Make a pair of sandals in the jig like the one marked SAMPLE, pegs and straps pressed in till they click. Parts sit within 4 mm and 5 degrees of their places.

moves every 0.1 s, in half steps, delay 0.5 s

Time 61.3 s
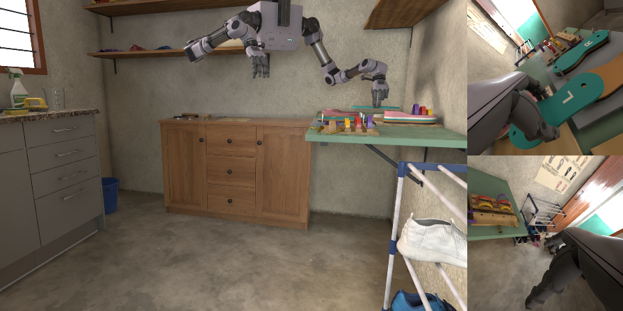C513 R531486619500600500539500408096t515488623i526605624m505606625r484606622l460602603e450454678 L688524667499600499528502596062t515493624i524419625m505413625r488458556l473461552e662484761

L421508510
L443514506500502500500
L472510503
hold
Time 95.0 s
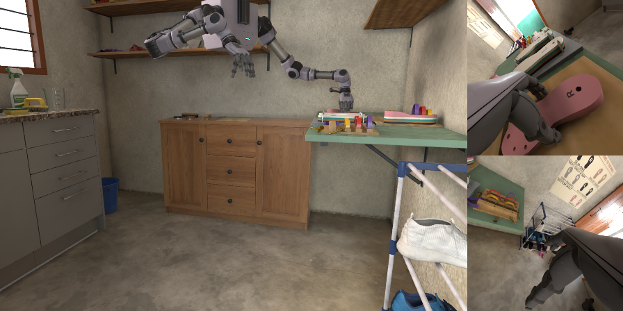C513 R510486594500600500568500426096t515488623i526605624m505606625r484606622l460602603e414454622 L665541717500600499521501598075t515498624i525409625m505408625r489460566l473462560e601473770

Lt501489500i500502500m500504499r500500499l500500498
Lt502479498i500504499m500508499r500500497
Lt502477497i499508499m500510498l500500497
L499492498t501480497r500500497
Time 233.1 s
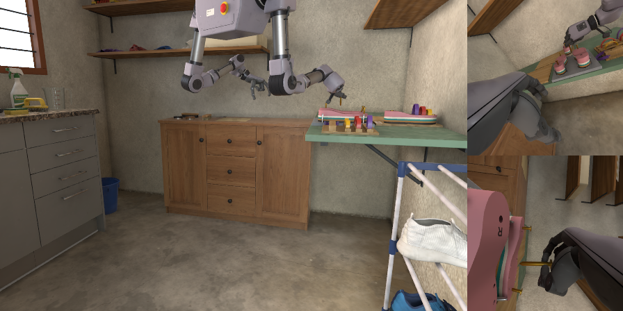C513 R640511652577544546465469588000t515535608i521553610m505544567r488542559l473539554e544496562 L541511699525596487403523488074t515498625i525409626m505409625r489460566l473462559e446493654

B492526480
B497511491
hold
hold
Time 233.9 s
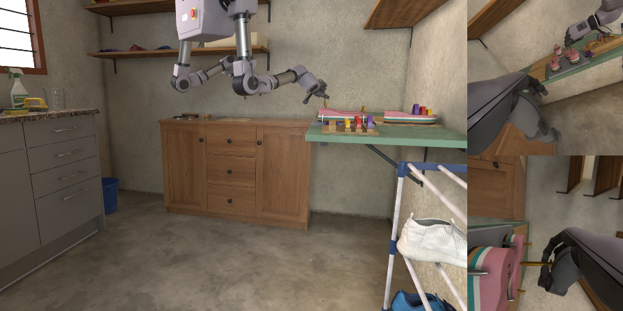C513 R619512648583544534479468593000t515535608i521553610m505544567r488542559l473539554e514496572 L529511710522596483403523503074t515498625i525409626m505409625r489460566l473462559e431493678

R501514496499500504500
R500526494498498507500
R501526496497498505500
R501520497
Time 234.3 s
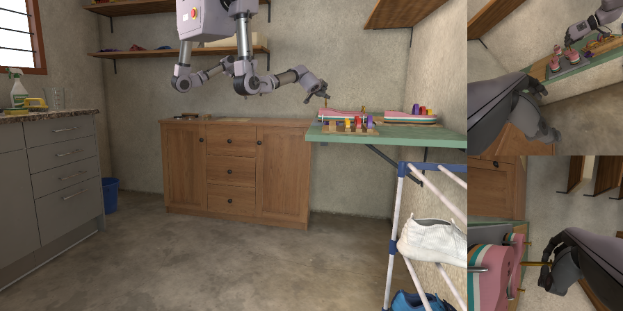C513 R620512648583544534479468593000t515535608i521553610m505544567r488542559l473539554e515496572 L530511709522596483403523503074t515498625i525409626m505409625r489460566l473462559e431493678

R500520500
R498522501
R500514500
hold
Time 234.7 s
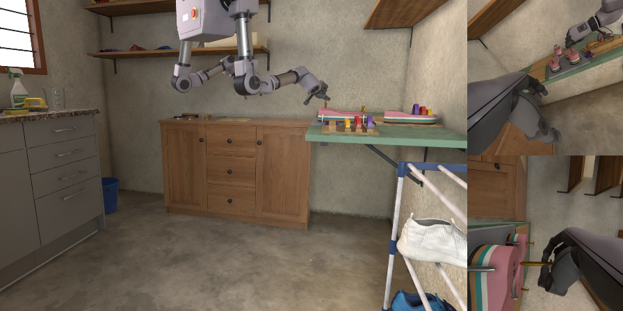C513 R620515647581547534479469593000t515535608i521553610m505544567r488542559l473539554e516496571 L530511709522596483403523503074t515498625i525409626m505409625r489460566l473462559e431493678

hold
hold
Lt505497500i500496499m500499500
Lt532479499i502485497m500490500r500501507l500500502
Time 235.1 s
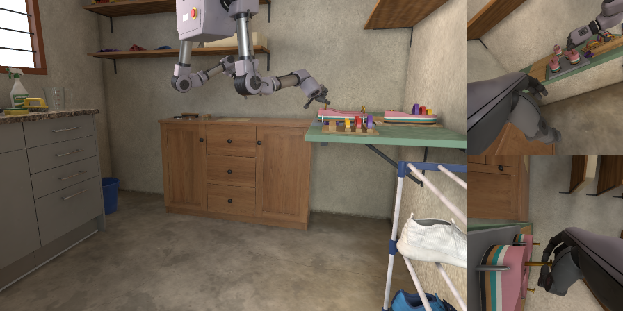C513 R620520647581547534479469593000t515535608i521553610m505544567r488542559l473539554e516496571 L530511709522596483403523503074t515498625i525409626m505409625r489460566l473462559e431493678

Lt553453487i504465487m500468497r500492533l501501514
Lt550431468i504461481m500455489r497451553l496478540
Lt517422454i504469480m500452478r492407533l487435537
Lt488440461i502483486m500473484r492408501l483419512
Lm500487490
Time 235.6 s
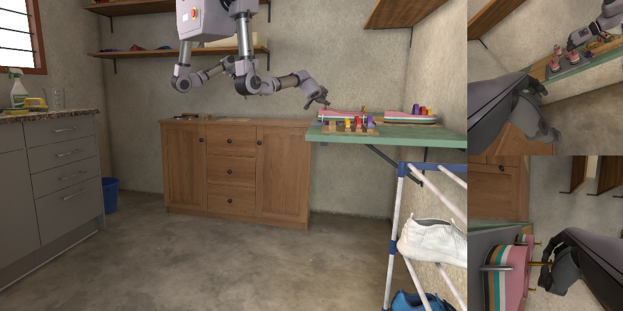C513 R620520647581547534479469593000t515535608i521553610m505544567r488542559l473539554e516496571 L530511709522596483403523503074t518496625i525407625m505408625r489460566l473462559e431493678

Lt490491494i500501501m500499498
Lt496506506i497523518m500521513r500504504l499497497
Lt494521512i494555528m500568517r504543518l504517510
Lt484534512i492577521m500597484r508587500l513559509
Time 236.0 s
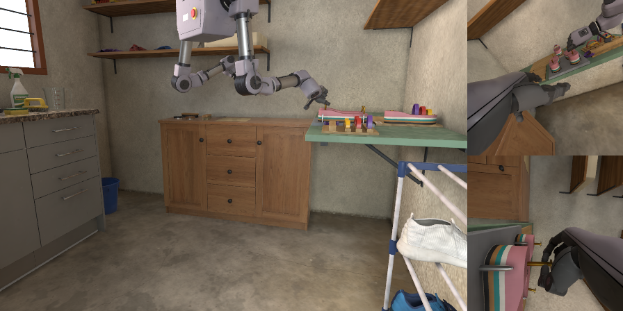C513 R620520647581547534479469593000t515535608i521553610m505544567r488542559l473539554e516496571 L530511709522596483403523503042t575418587i529365605m505356611r484394620l466423605e431493678

Lt472543504i494565507m500580458r507587462l516576479
Lt471538496m500538456r504554450l511557461
Lt479525496l504523465
Lt489512494i500504499m500502493
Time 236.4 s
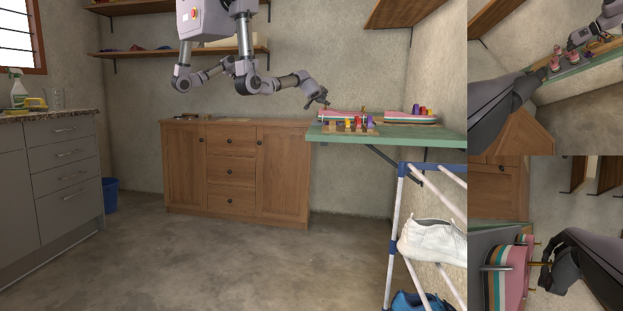C513 R620520647581547534479469593000t515535608i521553610m505544567r488542559l473539554e516496571 L530511709522596483403523503024t559400576i529366607m505356610r481362603l457382590e431493678

Lt493504496i500498500m500500495r500500494l500501494
Rt501501499i500499499m500500501 Lt493503496i500498501l500500496
Rt500501500i500499500m500500501 Lt497501498i500499500
Rt500499500i500501500m500500499 Lt497501498i500500501
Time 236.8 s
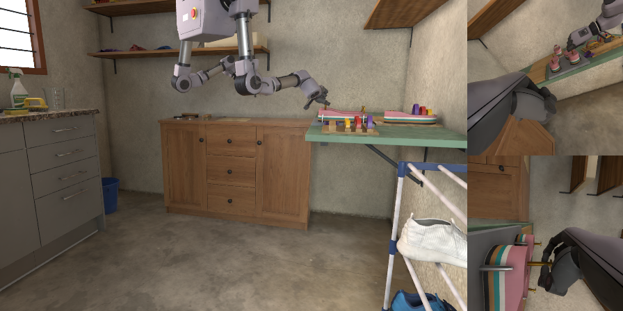C513 R620520647581547534479469593000t515535608i521553610m505544567r488542559l473539554e516496571 L530511709522596483403523503000t531448587i520453624m505456581r489460575l473461570e431493678

Rm500500499 Li500499500
Rt500499500i500501500 Lt499500498i500499500
Rt500498500i500502500 Lt499500499
Rt500495500i500505500m500500501 Li500502500
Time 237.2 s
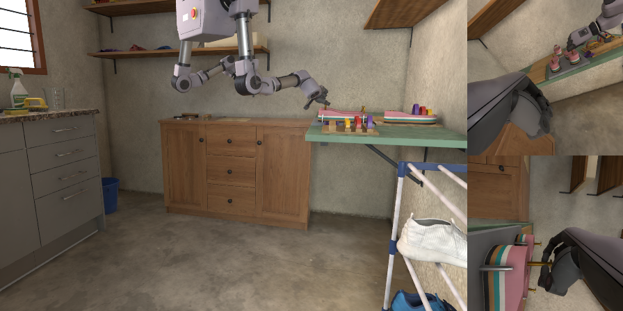C513 R620520647581547534479469593000t516535608i521553610m505544567r488542559l473539554e516496571 L530511709522596483403523503000t524455583i520454624m505456575r489460567l473463561e431493678

Rt500492501i501510500m500500504r500499503l500499503
Rt500494500m500500506r500499505l500499504 Li500501500
Rm500500505r500499505l500499504 Li500499501
Rt500500499m500500504l500499503
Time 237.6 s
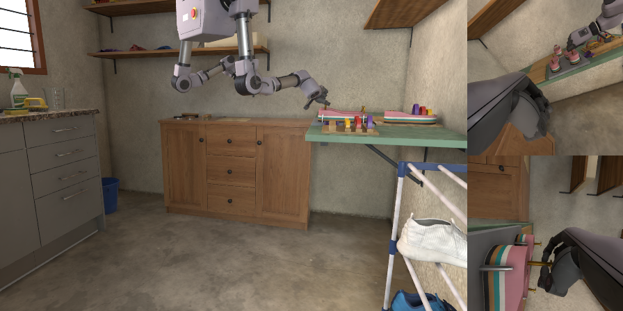C513 R620520647581547534479469593000t515534608i522555610m505544566r488542559l473539554e516496571 L530511709522596483403523503000t521456581i520453624m505456574r489460567l473462560e431493678

Rt500501500r500499502
R492492496l500500501
R480476492
R475470487500502506500
